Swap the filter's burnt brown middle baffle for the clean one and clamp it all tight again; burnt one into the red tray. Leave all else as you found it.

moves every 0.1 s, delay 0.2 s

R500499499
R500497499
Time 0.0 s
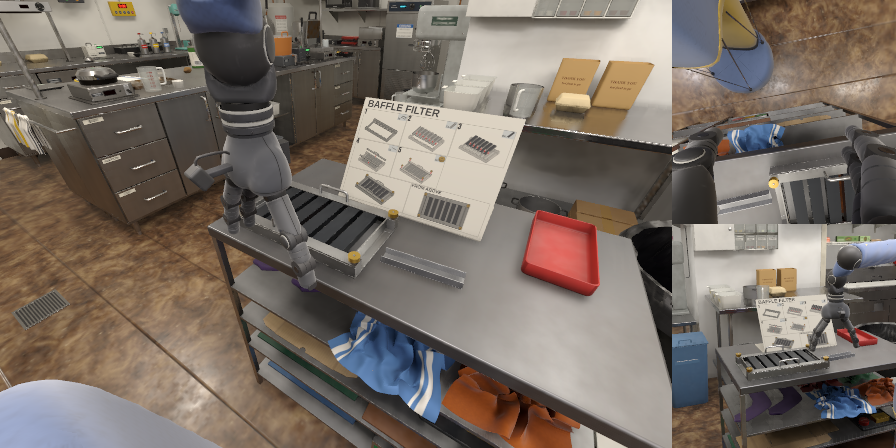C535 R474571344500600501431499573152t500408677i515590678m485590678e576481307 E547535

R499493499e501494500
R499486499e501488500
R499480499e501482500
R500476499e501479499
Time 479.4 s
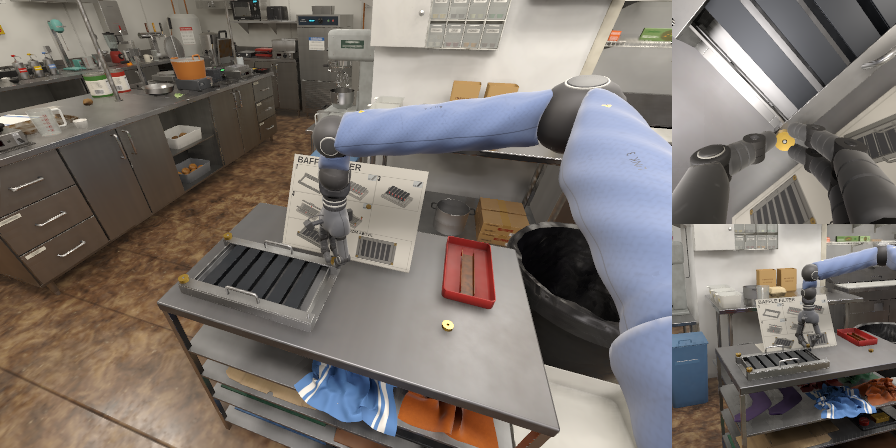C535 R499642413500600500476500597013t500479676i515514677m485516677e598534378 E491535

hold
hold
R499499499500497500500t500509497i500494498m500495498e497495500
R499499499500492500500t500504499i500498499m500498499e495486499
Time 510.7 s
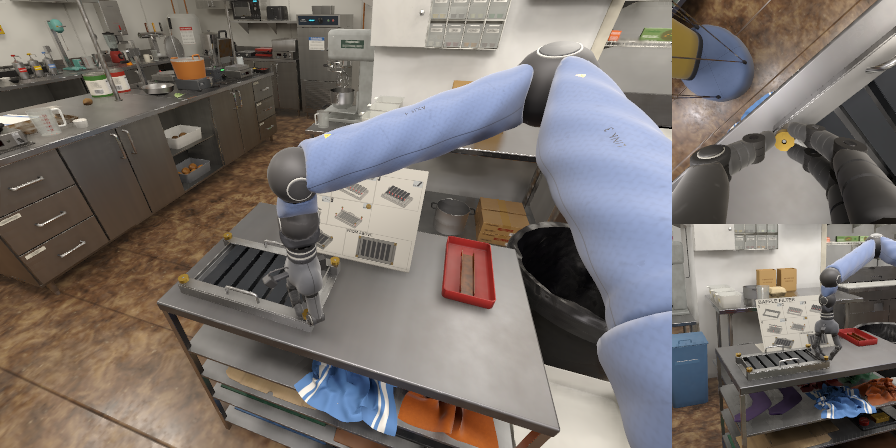C535 R483642367500600500454500589014t500478676i515514678m485515678e583522379 E491535

R499498498500491500500t500502500i500499500m500499500e499487497
R499498498500477500500t500499500i500501500m500501500e495479495
R498498498500463501500t500497500i500502500m500502500
R499499498500455501500t500496499i500503499m500503499e500491497
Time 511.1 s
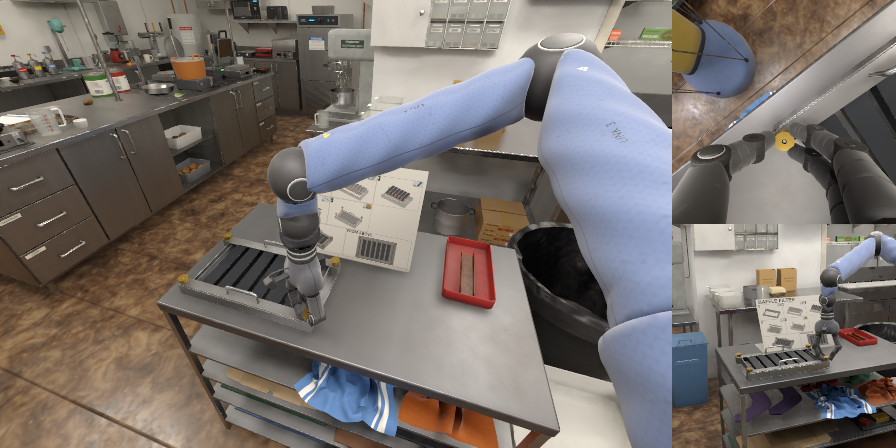C535 R483642367500600500446500584015t500478677i515515678m485515679e583520379 E491535

R500499499500453500500t500495499i500507499m500506499
R499499499500451500500t500496500i500509500m500509499e498492498
R499499499500451500500t500499501m500509500
R500498499500451501500m500504501e500492497
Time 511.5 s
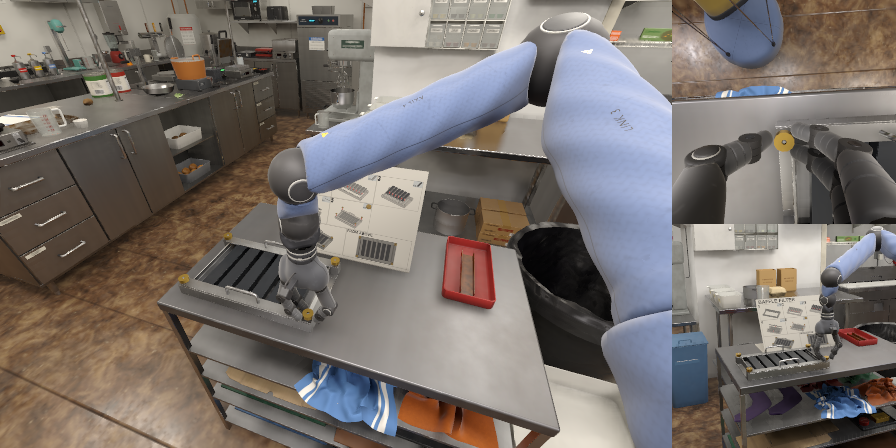C535 R482642367500600500403500526027t500472676i515521677m485522678e580513377 E491535

R500499499500452501500t500501500m500501500
R499499499500453500500m500499500e502503501
R499499499500452500500
R499499500500452500500e500497499
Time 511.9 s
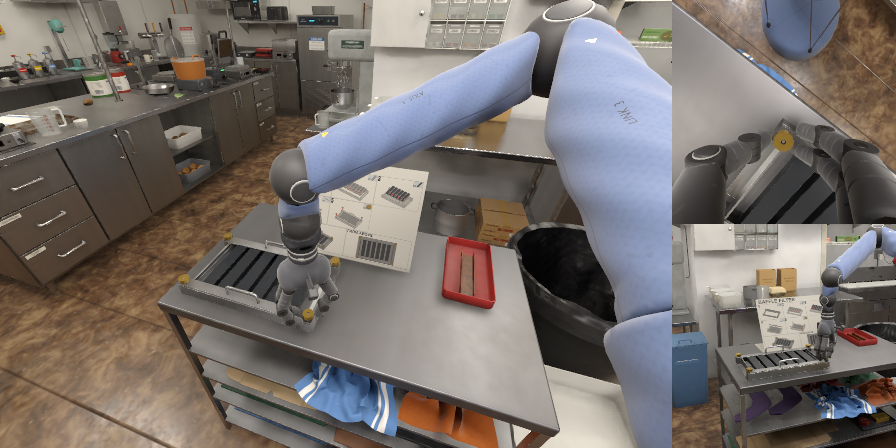C535 R483642367500600500409500458030t500473677i515525678m485526678e580511377 E491535

R499498499500451500500
R499498498500451500500e498492498
R499499499500450501500
R500499500500451501500e500492497
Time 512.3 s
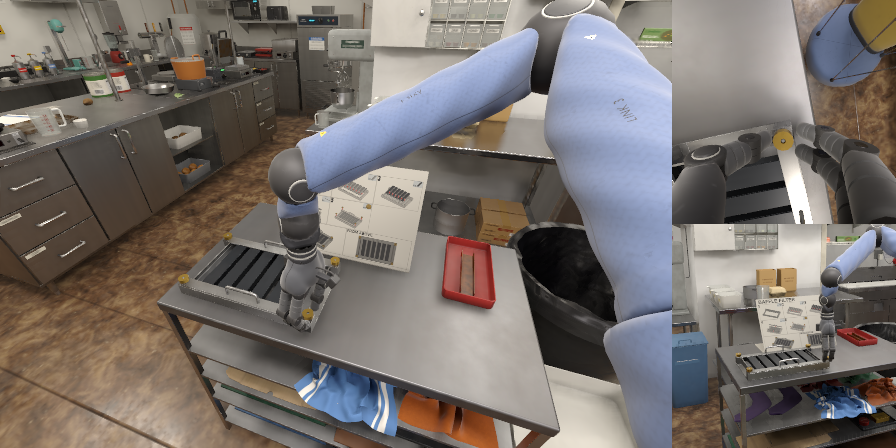C535 R483642367500600500459500409030t500473677i515525678m485526678e579508376 E491535

R500499499500451500500
R499498499500451500500e496490497
R499498499500451501500
R499498499500452501500e497490496
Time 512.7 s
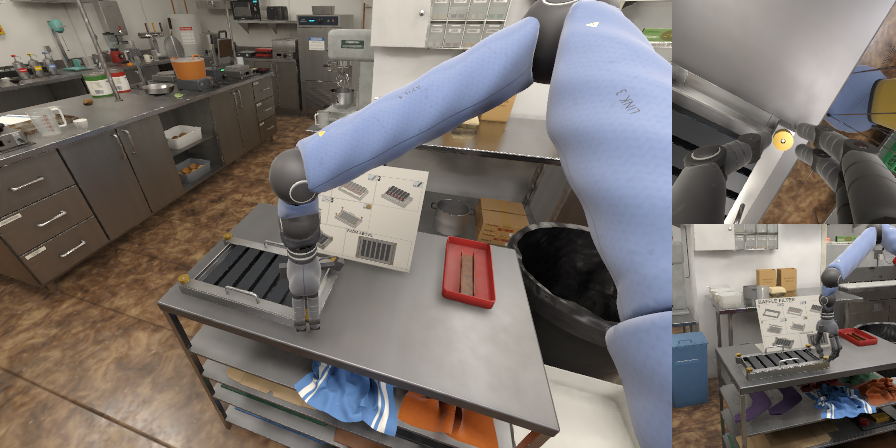C535 R483642367500600500529499404030t500473677i515525678m485526678e577504374 E491535

R500499499500451501500
R499499499500451500500
R499499499500451501500e496492497
R499499499500451501500
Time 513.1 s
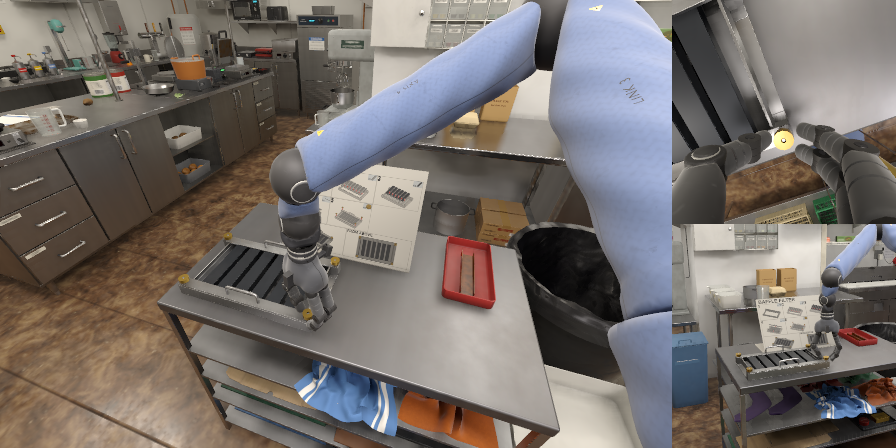C535 R483642367500600499584500446030t500473677i515525678m485526678e575500373 E491535

R500498499500451501500
R500499499501451500500e496491496
R500499499501451500500
R499498499500451501500e494490495
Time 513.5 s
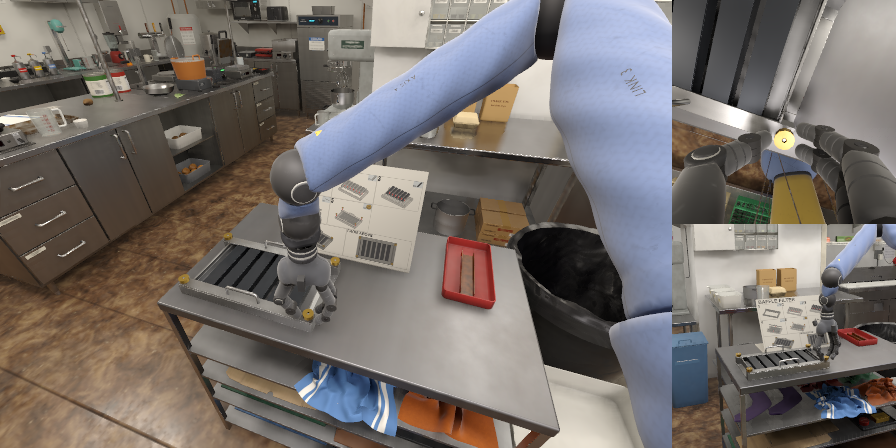C535 R483642367500600500599500514030t500473677i515525678m485526678e573496371 E491535

R499498499499452500500
R499498499500451501500
R499499499500450501500e495492496
R500499499500450501500
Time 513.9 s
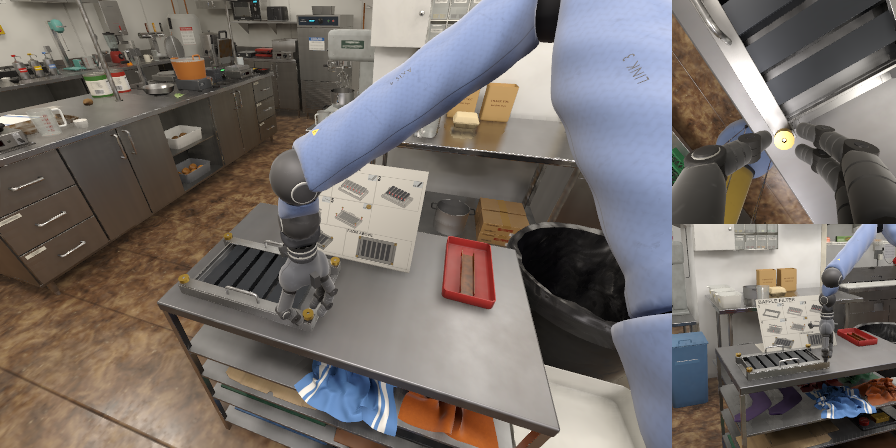C535 R483642367500600500566500575030t500473677i515525678m485526678e570491369 E491535

R499499499500451500500
R500499499500452500500e493492496
R499499499500464500500
R499498499500482500500
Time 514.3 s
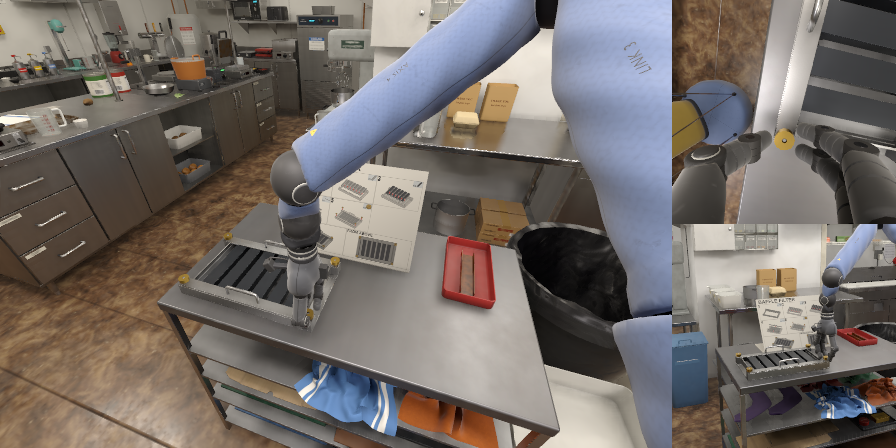C535 R483642367500600500501500600030t500473677i515525678m485526678e567487367 E491535

hold
hold
Rt500501500
Rt500505500i500496500m500495500
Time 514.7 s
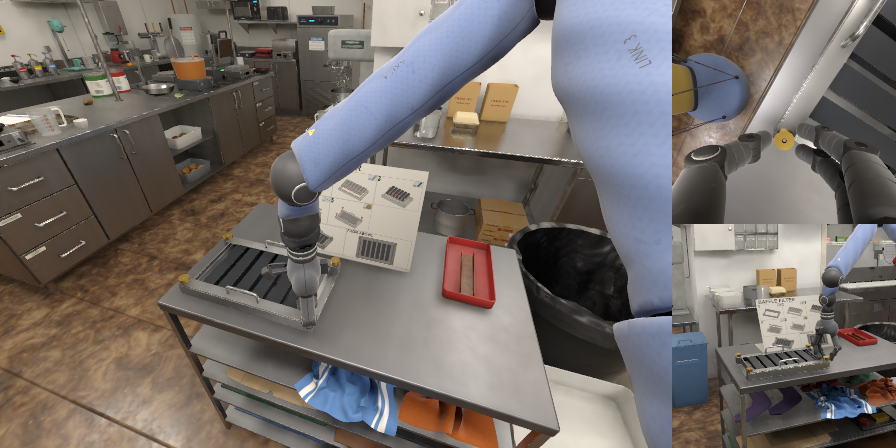C535 R483642367500600500485500599030t500473677i515525678m485526678e566486367 E491535

R499499498
R499499498500501500500t500505500i500496500m500495500
Rt500505500i500496500m500495500
R499499499501502500500t500501500i500496500m500495500
R499499499501503500500t500499500i500496500m500495500
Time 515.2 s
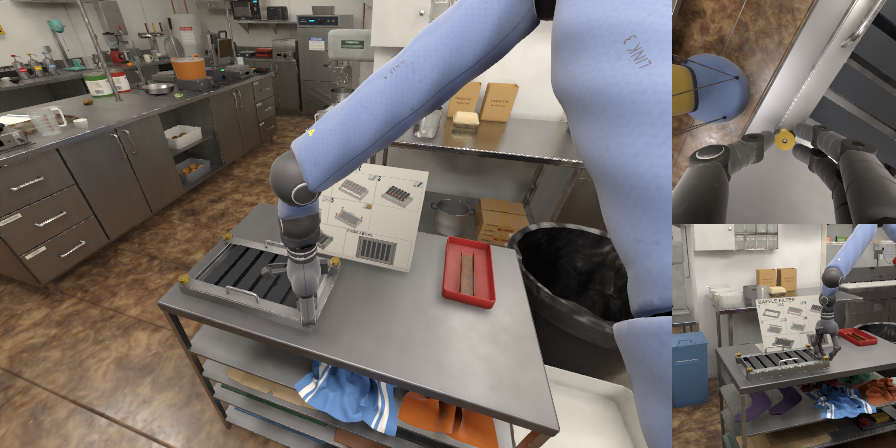C535 R483642367500600500486500599021t500478677i515521678m485521678e567486367 E491535

R499499499500505500500i500496500m500495500
R499499499500509500500i500496500m500499500
R499499499500522500500i500495500m500501500e505506503
R500499499500535500500t500505499i500499500m500497499
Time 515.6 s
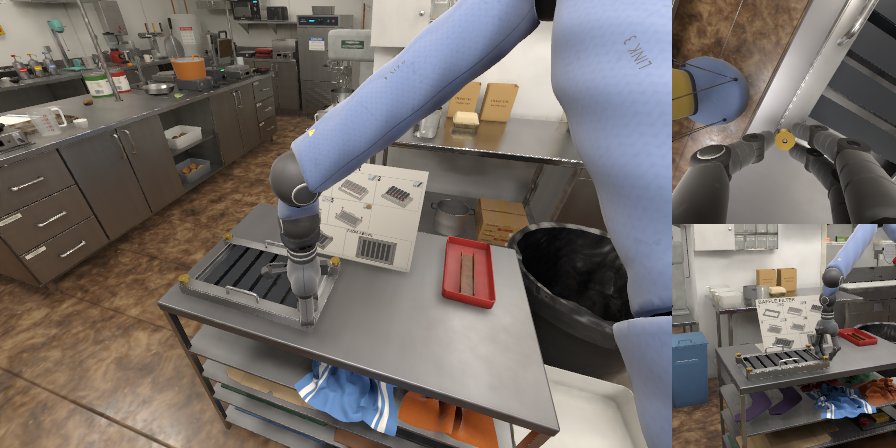C535 R483642367500600500490500599018t500477677i515518678m485517678e567486367 E491535

R500499499500543500500t500508497i500498498m500493497e508510505
R500499498500547499500t500511496i500495497m500490496
R500499498500549499500t500512495i500493497m500490496
R500499499500550499500t500511496e508512505
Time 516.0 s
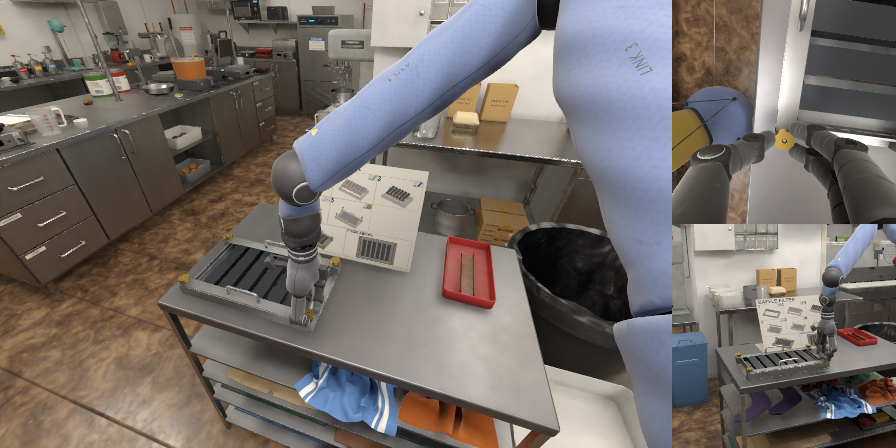C535 R483642367500600500534500594016t500478677i515516678m485517678e569489368 E491535

R500499499501550499500m500491497
R500498498501549499500
R500498498500549500500e508511504
R500499498500550500500
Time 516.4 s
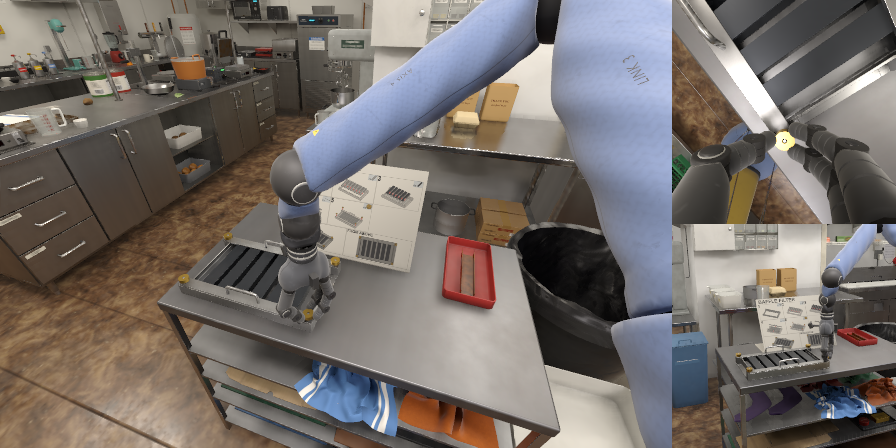C535 R483642367500600500587500549014t500479676i515515677m485515678e571493370 E491535

R500498498500550499500
R500498498500549499500
R500499498500549499500e506513505
R500499498500550499500
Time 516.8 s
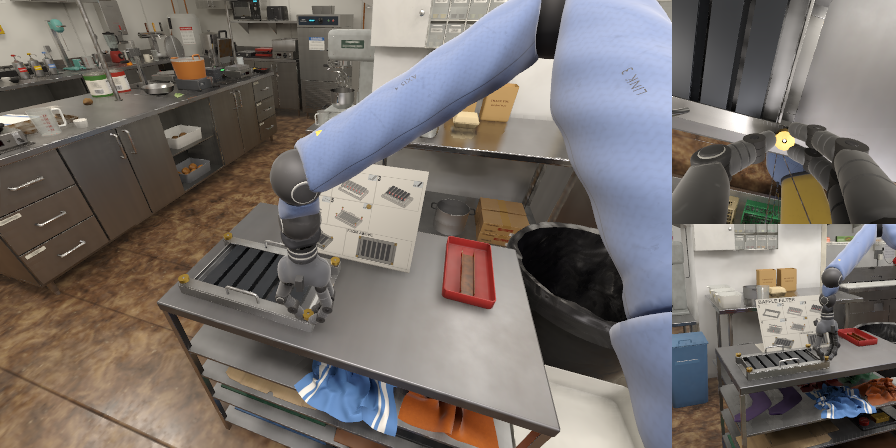C535 R483642367500600500596500471014t500479676i515515677m485515678e575499372 E491535

R500498498500550499500e505510504
R499499498500549499500
R499499498500550499500e506511504
R499499498500550500500
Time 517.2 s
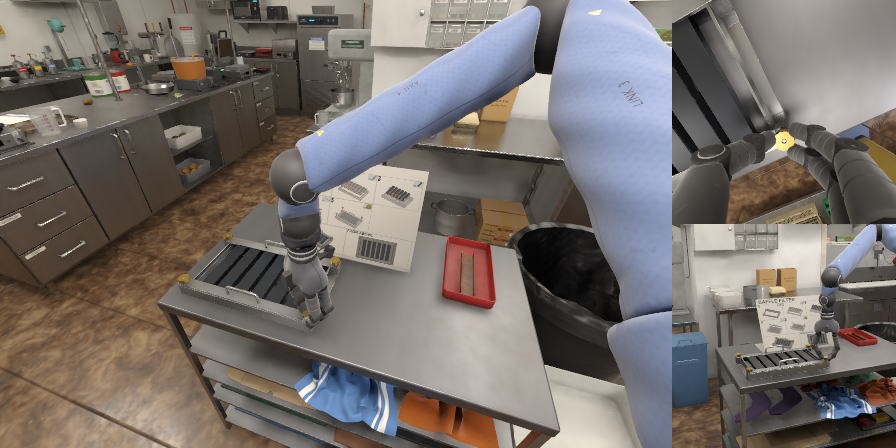C535 R483642367500600500553500415014t500478676i515515677m485515678e577503374 E491535

R499498497500550500500e506509502
R499498497500549499500
R499499498500550499500
R499499498500550499500e506513504
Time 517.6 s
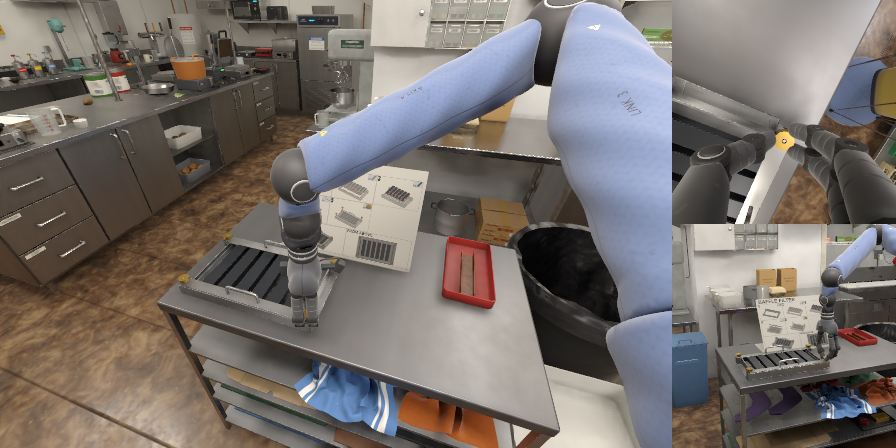C535 R483642367499600500484500401014t500478676i515515677m485515678e579507375 E491535

R499498498500550500500
R498499498500549500500e505511503
R498499498500549499500
R498498498500550499500e503510503
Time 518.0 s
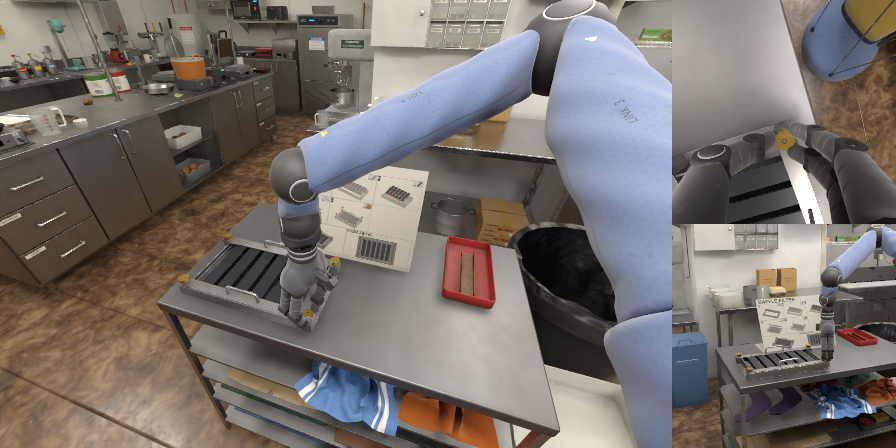C535 R483642367500600500423500437014t500479676i515515677m485515678e581511376 E491535

R498499498500549500500
R499499498500550500500e506510502
R499498498500550500500
R498498498500550499500e503508502
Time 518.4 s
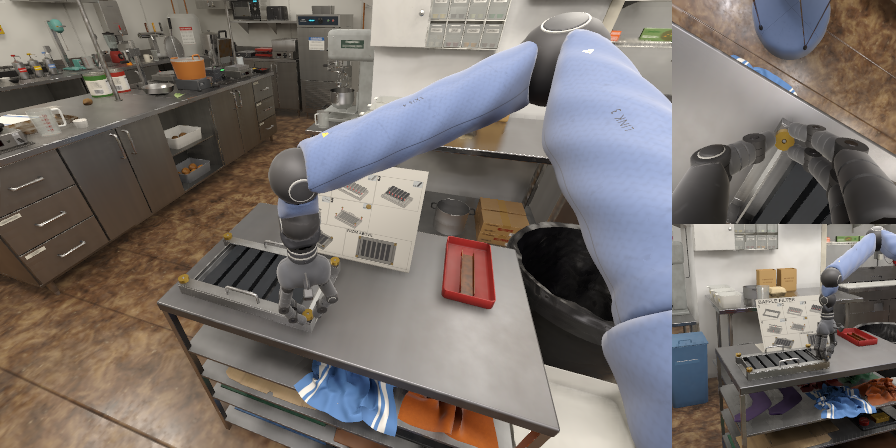C535 R483642367500600500400500503014t500479676i515515677m485515678e582515377 E491535

R498498498500549499500
R498498498500550500500e505511502
R498499498500543500500
R499498498500525500500
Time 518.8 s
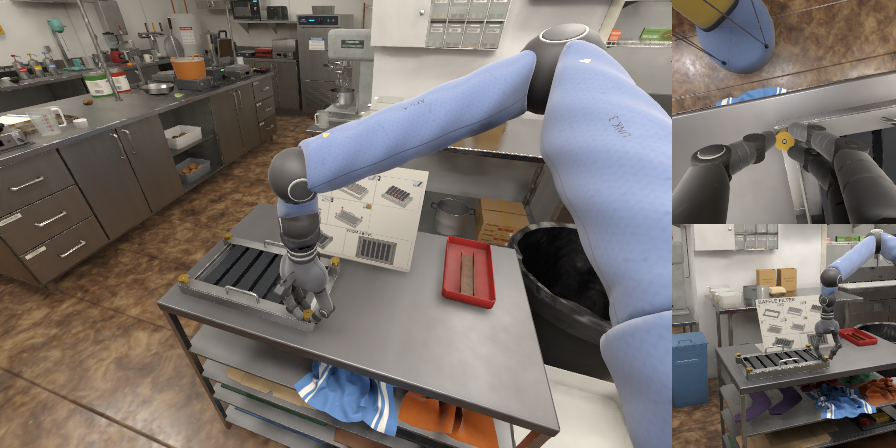C535 R483642367500600500427500569014t500479676i515515677m485515678e583519378 E491535

hold
R498498498500501500500
hold
hold
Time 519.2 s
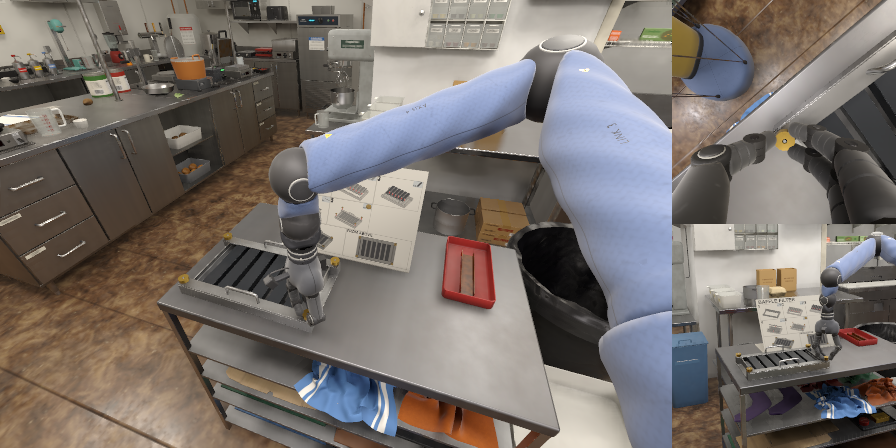C535 R483642367500600500453500588014t500479676i515515677m485516678e583520379 E491535

R499498499500497500500t500507497i500496498m500494498
R499498499500491500500t500502500i500499500m500499500
R499498498500475500500t500499500i500501500m500501500e501496499
R498499498500460500500t500498500i500502500m500503500
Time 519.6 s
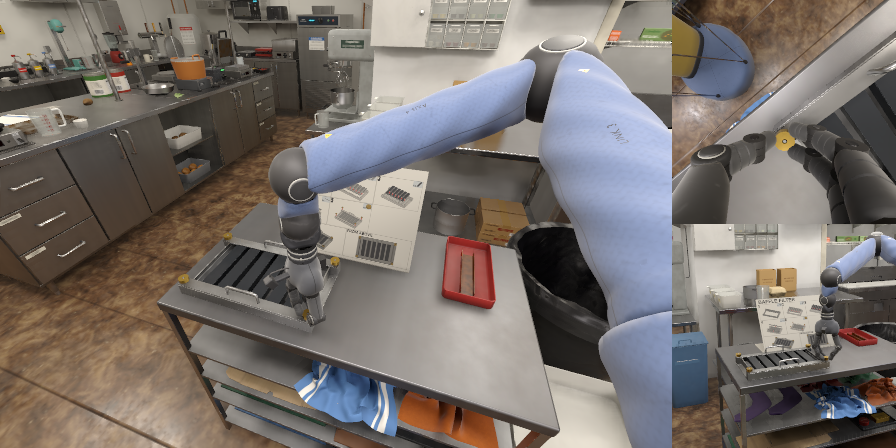C535 R483642367500600500448500586014t500478676i515515677m485516678e583520379 E491535

R498499499500452500500t500496500i500503500m500504500e498490498
R499499499500451501500t500495500i500507500m500507500
R500498499500451501500t500494500i500508501m500508500
R500499499500451500500m500506500e499492498
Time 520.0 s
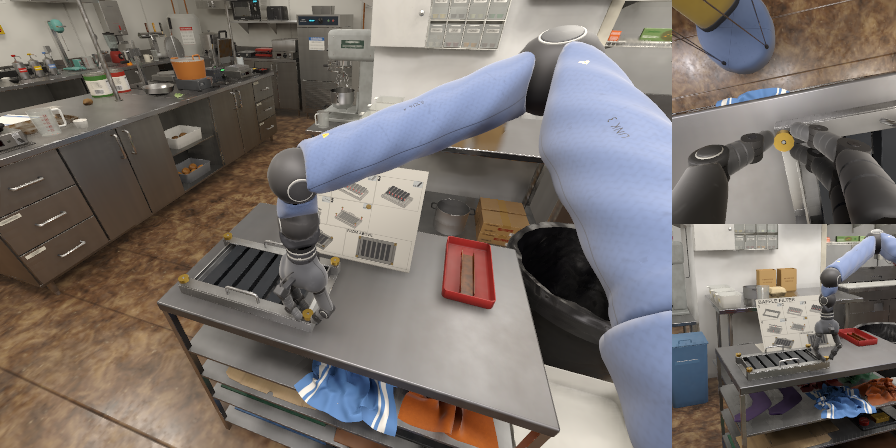C535 R482642367500600500408500539023t500474677i515519678m485520678e582516378 E491535

R499499499500451500500t500501500m500503500
R499499499500451500500t500502500i500502500
R499499499500451501500e500493498
R500498499500451501500
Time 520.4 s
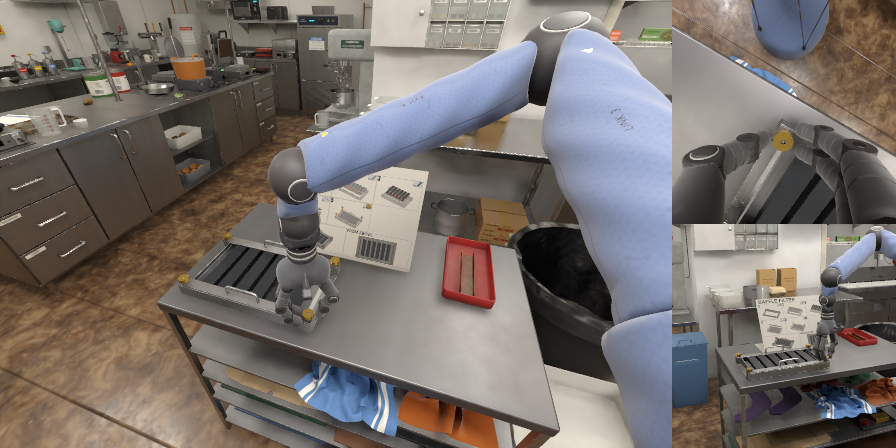C535 R483642367500600500405500469030t500472677i515525678m485526678e581513377 E491535

R499498499500450500500
R499499498500451500500e497493498
R499499499500452501500
R499499499500451501500e497489496
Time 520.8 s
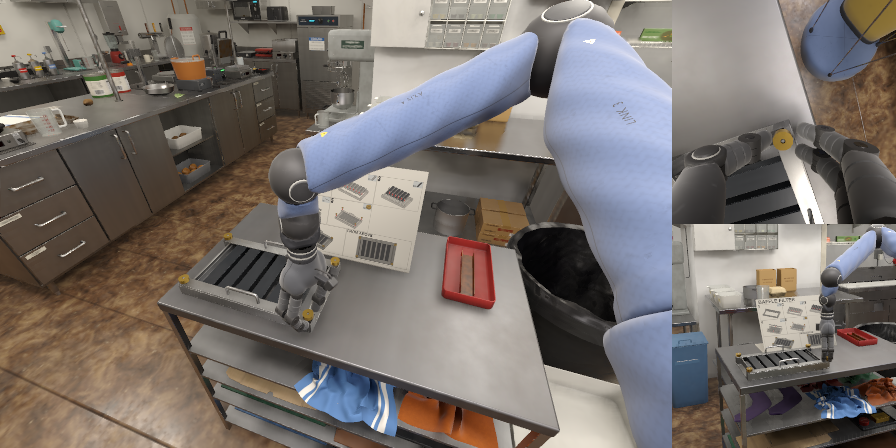C535 R482642367500600500448500414030t500473677i515526678m485526678e579509376 E491535

R500498499500451500500
R499498499501451500500
R499499499500451501500e500494498
R499499499500451501500
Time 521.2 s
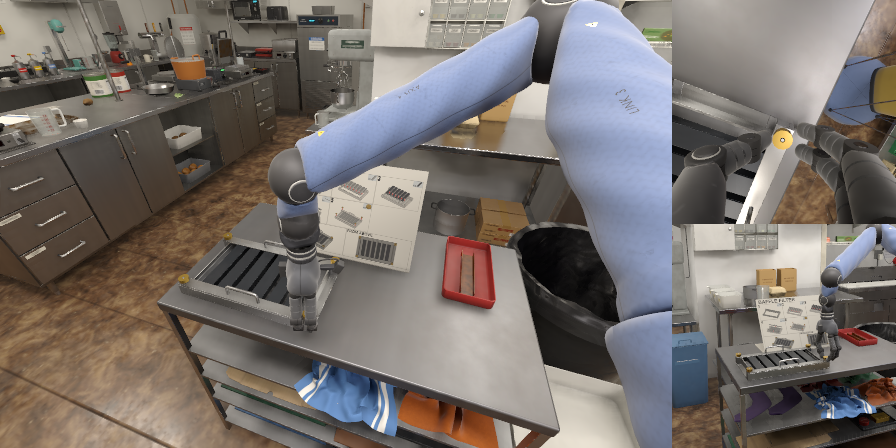C535 R483642367500600499508499400030t500473677i515526678m485526678e578505375 E491535

R499498499500452501500e497490496
R500499499500452500500
R499498499500451500500
R499499499500451501500e497492497
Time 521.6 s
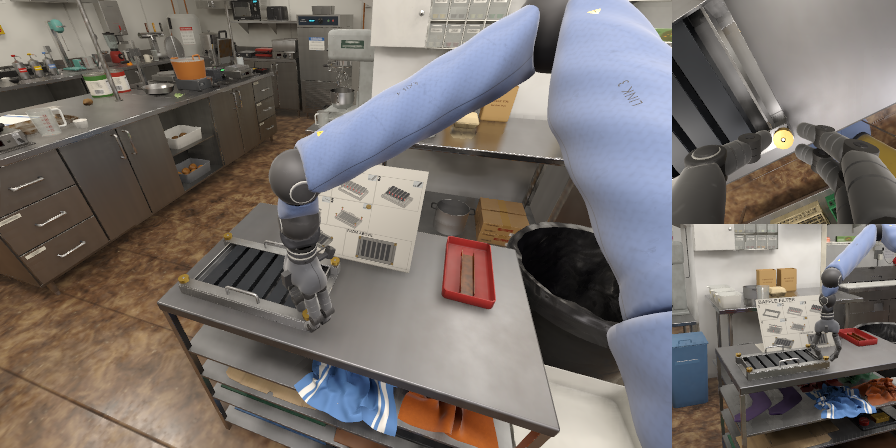C535 R482642367500600500571500430030t500473677i515526678m485526678e576501374 E491535

R500499499500451501500
R500499499500451501500
R500499499500451500500e496491496
R499498499500451500500
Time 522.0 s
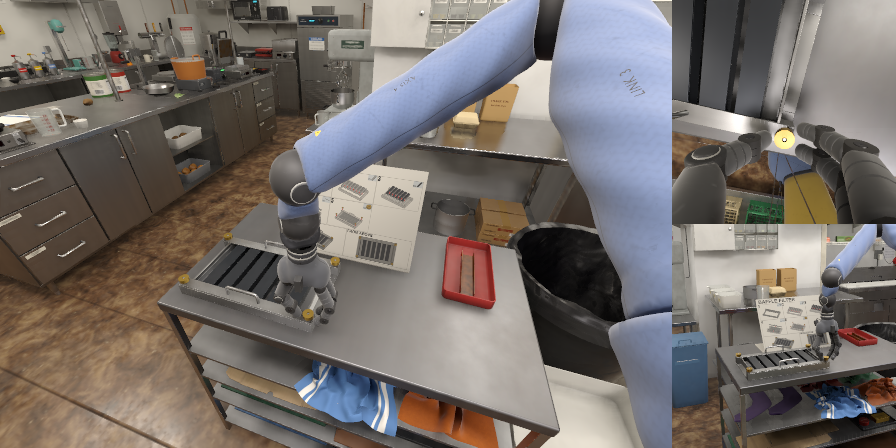C535 R482642367500600500600500494030t500473677i515526678m485526678e574497372 E491535

R498498499500451501500
R500499499500452501500e496491496
R500499499500451501500
R499498499501451500500
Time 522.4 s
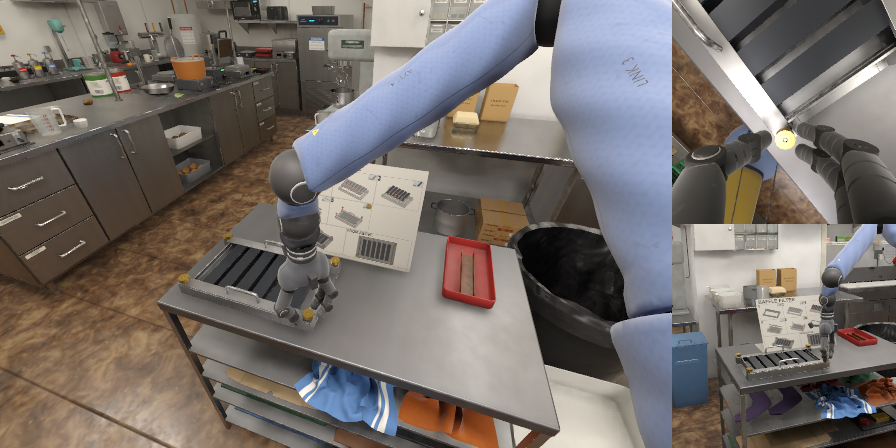C535 R483642367500600500574500567030t500473677i515526678m485526678e571492370 E491535

R499499499500452500500e495493497
R499498499500450500500
R500498499500452501500e495490495
R500499499500470501500
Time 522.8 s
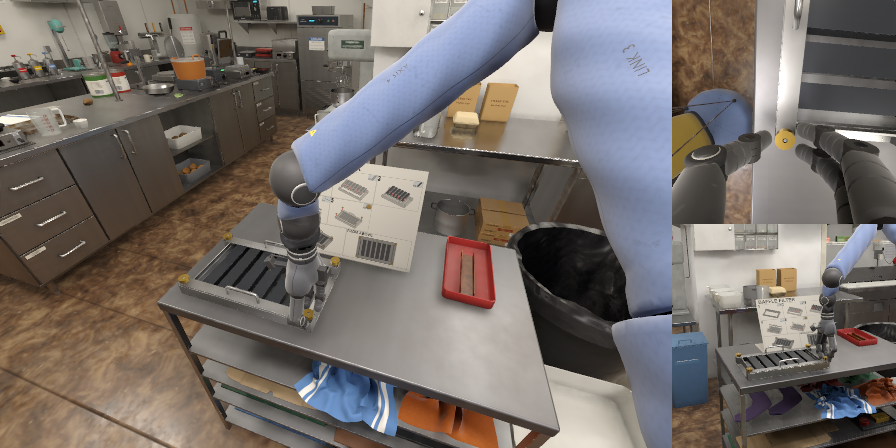C535 R483642367500600500512500599030t500473677i515526678m485526678e568488368 E491535

R499499499500488500500
R499499499
hold
Rt500505500i500495500m500495500
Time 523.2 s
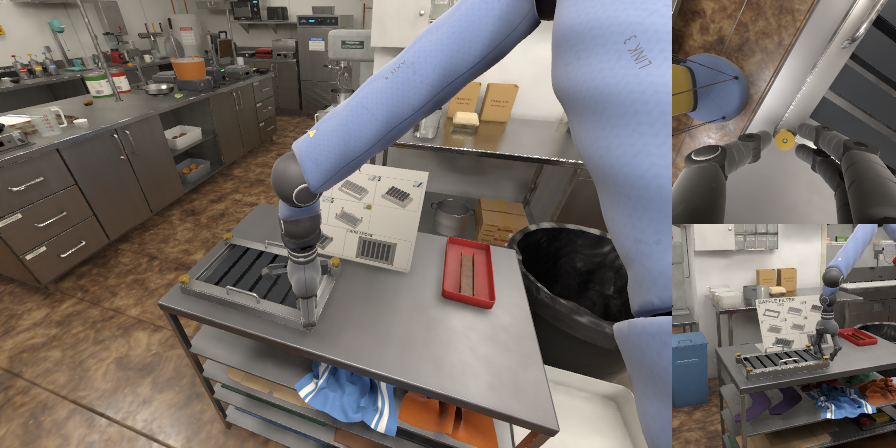C535 R482642367500600500484500599030t500473677i515526678m485526678e567486367 E491535

R499499499500501500500
R499498499t500505500i500495500m500494500
R499498499500501500500t500505500i500494500m500494500
R499499499500502500500t500501500i500495500m500494500
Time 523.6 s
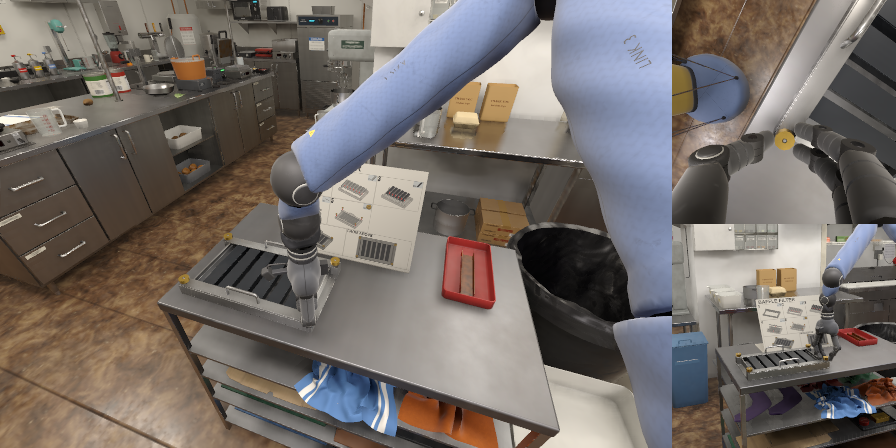C535 R482642367500600500485500599022t500477677i515521678m485521678e567486367 E491535

R499499499500502500500i500494500m500494500
R499499500500503500500i500494500m500499500
R499499499500505500500t500502499i500499499m500498499
R499499498500509500500t500507497i500497498m500496498
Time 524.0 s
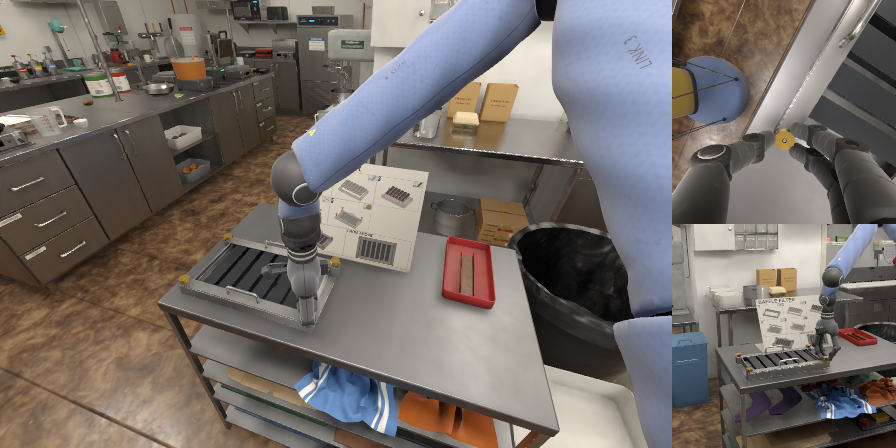C535 R482642367500600500488500599017t500477677i515516679m485517679e567486367 E491535

R499499498500521500500t500511496i500495497m500493497
R499499499500534499500e506509504
R500499499500543499500i500494498m500492497
R500498499501548499500t500511496i500493497m500491497e507511505
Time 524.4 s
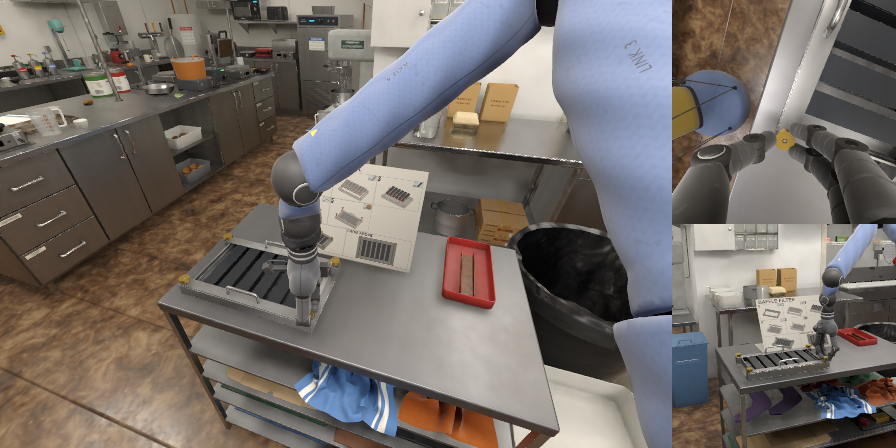C535 R482642367500600500517500599014t500479676i515515678m485516678e568488368 E491535

R500498499501550499500t500512496i500492497
R499499499500549499500e507512506
R500499499500549500500
R500498499500550500500e508511504
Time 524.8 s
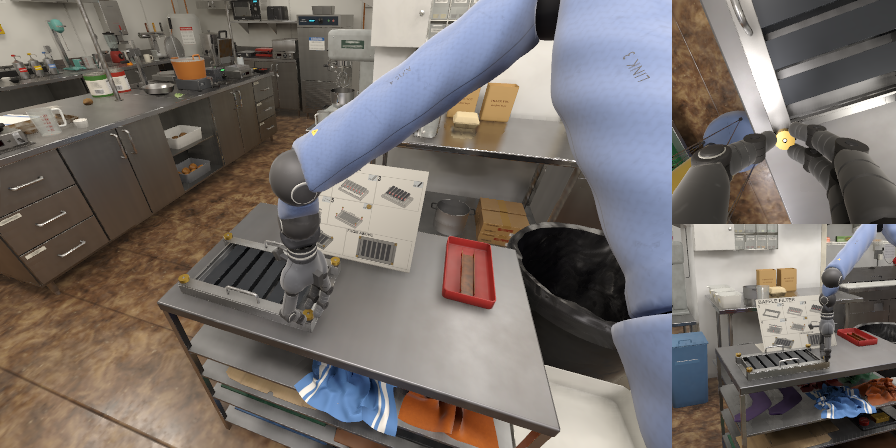C535 R483642367500600500577500564013t500479676i515515678m485515678e571492370 E491535

R500499499500550499500
R500499499500549499500
R500499498500549499500e508512505
R500499498500549499500
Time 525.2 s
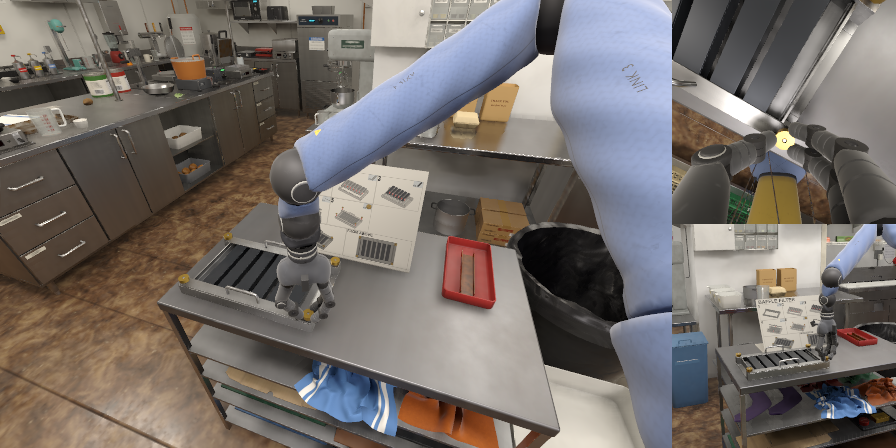C535 R483642367500600500600500497013t500479676i515515678m485515678e574497372 E491535

R500499498500550499500e505510504
R500499498500549499500
R500499498500549499500
R500499498500550499500e505510503
